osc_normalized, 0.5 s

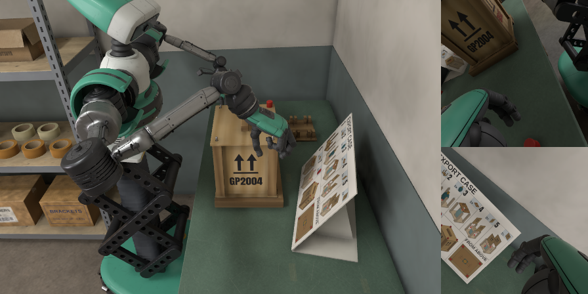R 486 -334 375, 0 0 -100, 100 0 0, 40, tips 15 19 124, 24 74 125, 6 74 125, -10 40 66, -21 40 59. L 301 453 65, 0 -1 -100, -27 96 -1, 40, tips 15 -19 124, 23 -74 125, 6 -74 125, -10 -40 66, -21 -39 59. Base. Camera 442 -1067 899, -9 82 -57, 100 7 -6

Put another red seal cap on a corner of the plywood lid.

[0.000, 0.000, 0.000, 0.000, 0.000, 0.000, 0.17, 0.000, 0.000, 0.000, 0.000, 0.000, 0.000, 0.000, 0.000, 0.000, 0.000, 0.000, 0.000, 0.000, 0.000, 0.000, -0.011, 0.017, -0.031, -0.002, 0.000, -0.012, 0.17, 0.000, 0.000, 0.000, 0.000, 0.000, 0.000, 0.000, 0.000, 0.000, 0.000, 0.000, 0.000, 0.000, 0.000, 0.000, 0.000, 0.000, 0.000]
